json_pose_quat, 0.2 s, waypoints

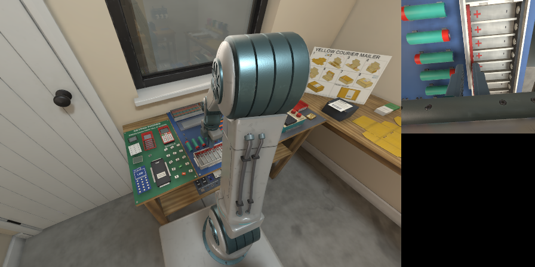R 399 -87 42, 0 0 -100, -100 -7 0, 13. Base. Camera -2 121 586, 64 -25 -72, -37 -93 0
{"arm": {"position": [0.399, -0.087, 0.042], "rotation": [0.001, 0.732, -0.681, 0.001], "gripper": 0.013}, "base": [0.000, 0.000, 0.000]}

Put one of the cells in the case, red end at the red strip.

{"arm": {"position": [0.412, -0.062, 0.064], "rotation": [0.007, 0.733, -0.681, -0.001], "gripper": 0.053}, "base": [0.000, 0.000, 0.001]}
